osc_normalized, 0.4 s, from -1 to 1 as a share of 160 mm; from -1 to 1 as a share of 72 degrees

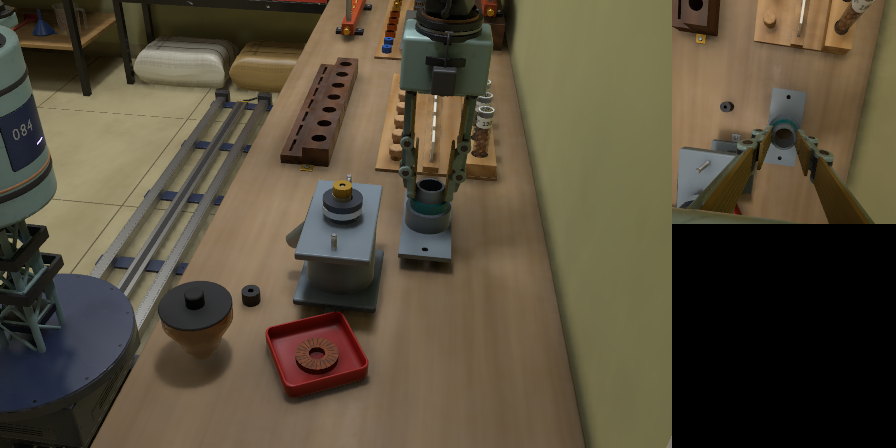R 951 -181 106, 0 -1 -100, 100 2 0, 45. Camera 940 -1075 637, -13 81 -57, 99 16 1

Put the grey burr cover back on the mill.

[-0.111, -0.123, 0.521, 0.000, 0.000, 0.000, 0.60]
